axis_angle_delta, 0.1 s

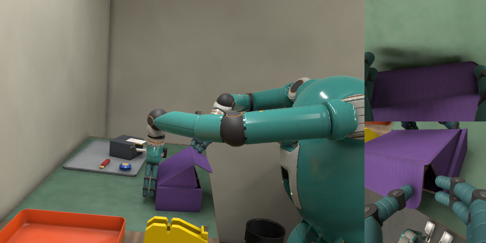R 433 -113 148, 42 56 -71, 44 -81 -38, 28, tips 0 -24 146, 12 21 146, -12 21 146. L 590 -10 50, 5 -13 -99, -2 -99 13, 126, tips 0 76 145, 12 -74 147, -12 -74 147. Base. Camera 498 1186 548, 0 -97 -22, -100 -2 8

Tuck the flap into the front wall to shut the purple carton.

right position: 0.4 -0.4 -0.2; rotation: -0.95 -0.12 0.27 7.3; gripper: 4.3; thumb: 0.0 -1.1 0.0; index: 0.0 0.5 0.0; middle: 0.0 0.6 0.1
left position: 0.0 0.0 0.0; rotation: -0.81 0.10 -0.58 0.1; thumb: 0.0 0.1 0.0; index: 0.0 0.0 0.0; middle: 0.0 0.1 0.0
base: 0.0 0.0 0.0
